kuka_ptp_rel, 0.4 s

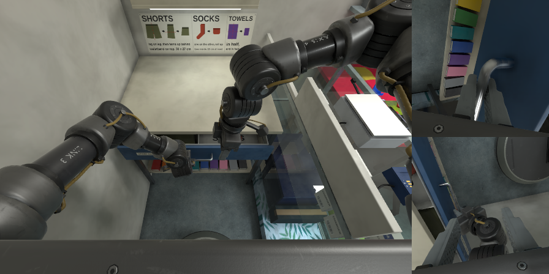R joints 103 13 -108 118 -63 2 104, 422 -54 342, 0 14 -99, -100 -1 0, 56. L joints 69 2 -138 79 -31 -47 -103, 538 94 45, 59 0 -81, 81 0 59, 12. Torso joints 803. Base. Head 0 54. Camera 121 0 827, 58 0 -81, 0 -100 0

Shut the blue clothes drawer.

L: PTP_REL {A1 -0.64, A2 -1.51, A3 -1.45, A4 -5.75, A5 2.81, A6 0.64, A7 -1.77}
L: GRIP(0.3)
